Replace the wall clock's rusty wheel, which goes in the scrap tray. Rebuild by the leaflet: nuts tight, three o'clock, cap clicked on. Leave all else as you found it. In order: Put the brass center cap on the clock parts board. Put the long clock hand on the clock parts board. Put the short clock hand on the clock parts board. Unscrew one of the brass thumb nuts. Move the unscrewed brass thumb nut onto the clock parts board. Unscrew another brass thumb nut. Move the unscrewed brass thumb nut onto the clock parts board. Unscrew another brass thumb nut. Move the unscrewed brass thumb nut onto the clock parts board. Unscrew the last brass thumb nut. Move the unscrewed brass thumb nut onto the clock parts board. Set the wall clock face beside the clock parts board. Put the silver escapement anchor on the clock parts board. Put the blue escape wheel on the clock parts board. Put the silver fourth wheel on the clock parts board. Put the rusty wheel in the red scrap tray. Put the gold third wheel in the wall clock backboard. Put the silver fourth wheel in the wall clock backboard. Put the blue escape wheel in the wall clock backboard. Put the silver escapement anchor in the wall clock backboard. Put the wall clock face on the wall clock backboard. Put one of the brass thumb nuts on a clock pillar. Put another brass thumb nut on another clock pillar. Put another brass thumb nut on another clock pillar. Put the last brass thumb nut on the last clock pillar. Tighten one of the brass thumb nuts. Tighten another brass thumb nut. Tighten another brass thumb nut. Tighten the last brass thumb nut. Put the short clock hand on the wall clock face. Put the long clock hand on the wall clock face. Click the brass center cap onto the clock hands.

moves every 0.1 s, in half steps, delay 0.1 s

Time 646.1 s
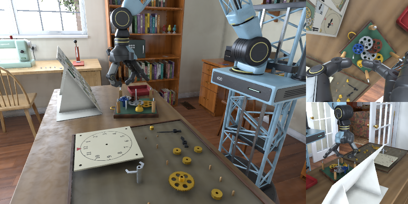C522 R467567463500600500570500572023t500476658i530625657m500522660r470624658e549425481

R498520498
hold
hold
hold
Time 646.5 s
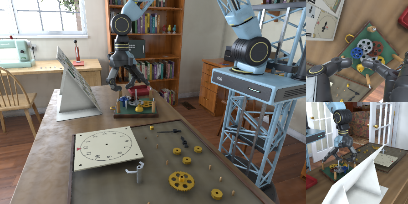C522 R467572463500600499571501570023t500476658i530625657m500522660r470624658e546427481

R498518500
R498530502
R498540500
R496538500
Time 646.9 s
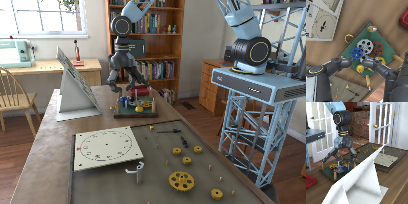C522 R467574464500600500571500570023t500476658i530625657m500522660r470624658e545428481

R498536500
R498532500
R498522500
hold
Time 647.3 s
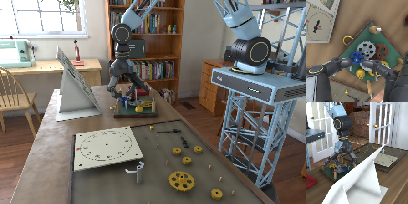C522 R467581464500600500571500570023t500476658i530625657m500522660r470624658e541431480

hold
Rt500502500m500499500r500501499
Rt500505500m500495500
hold
Rt500504500m500495500
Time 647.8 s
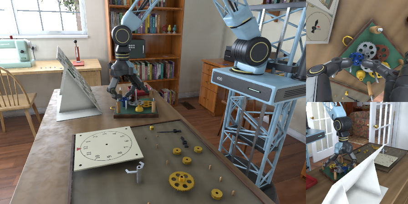C522 R467582464500600500571501570020t500477658i530625657m500521660r470623659e541431480

Rt500503500m500495500
Rt500503500m500495500
Rt500503500m500495500
Rt500504500m500495500
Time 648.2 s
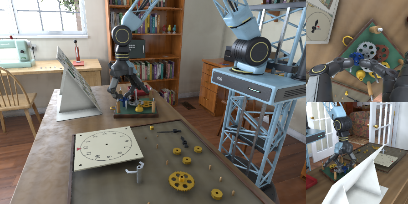C522 R467582464500600500571501570010t500481658i530625657m500515660r470623659e541431480

Rt500499500m500499500
Rt500501498i500499501m500497498r500501499
Rt500502498i500494505m500496497r500498501
R498504498i500493506r500496503
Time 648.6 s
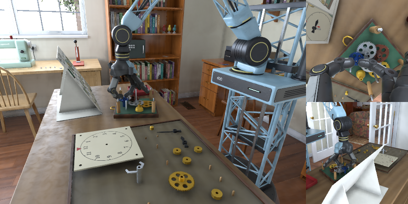C522 R467582464500600500571501570007t500482658i530624657m500512660r470622659e541431480

R498502498t500503499i500492506m500496499r500496503
R498492498i500492506m500496499r500499501
R498478500t500503499i500492506m500495498r500501499
R498468500t500504498i500492505m500494497r500500499
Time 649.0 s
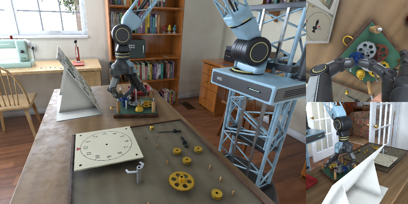C522 R467581464500600500571501570005t500483658i530615665m500512660r470614666e541431480

R498464500t500505498i500492505m500493497r500498502
R496464498i500492505m500492496r500493505
R496464498i500492505r500492505
R498468500i500492505r500492505e541470516
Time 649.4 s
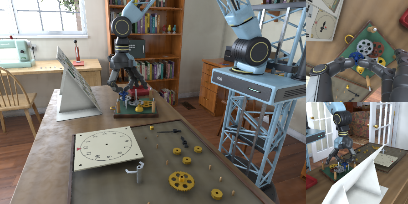C522 R467573464499600499571501570005t500483658i530605671m500512660r470611668e546428480

R498474500t500506497i500493504r500494503e537474516
Rr500494504e531478512
R498496498r500494503
hold
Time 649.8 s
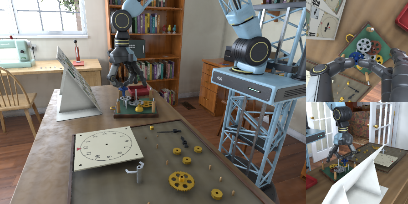C522 R467568464500600500571501570005t500483658i530598675m500512660r470602674e549425481

hold
Ri500499500r500497501
R498494498r500496501
R498478496
R505462480500498500500i500498501r500498501
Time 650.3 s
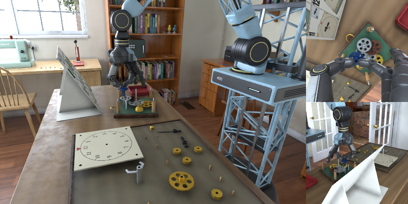C522 R467567463500600500571501570005t500483658i530596676m500512660r470597675e549425481

R517456455500496500500
R528464427500492500500
R539482410500490500500
R542498402500490498500e545478485
